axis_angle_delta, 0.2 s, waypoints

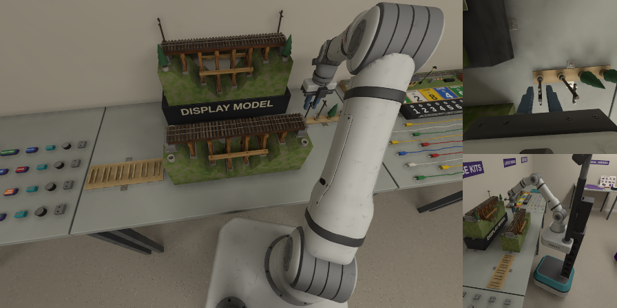R 659 -52 95, -1 0 -100, 31 -95 0, 24. Base. Head 10 57. Camera -7 162 672, 54 10 -84, 17 -98 0

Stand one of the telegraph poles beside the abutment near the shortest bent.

position: 0.0 0.0 -0.8; rotation: 0.40 -0.57 -0.71 0.9
base: 0.1 0.0 0.0
head: -0.3 0.0
